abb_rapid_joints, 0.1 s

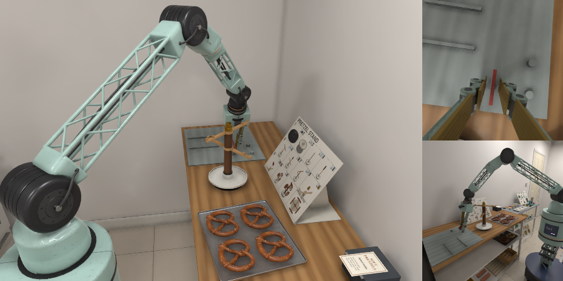R joints 44 56 83 23 31 117, 776 -636 68, 29 0 -96, 0 -100 0, 30. Torso joints 155. Base. Camera -647 -336 862, 88 -11 -47, -14 -99 -2
MoveAbsJ [44.4,55.5,82.9,23.0,31.2,117.0], vmax, fine, tool0;
g_MoveTo 30.2;
Set_torso [154.8];
Set_base [0.0,0.0,0.0];

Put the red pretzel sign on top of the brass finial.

g_MoveTo 0.2;
Set_base [0.2,0.0,0.0];
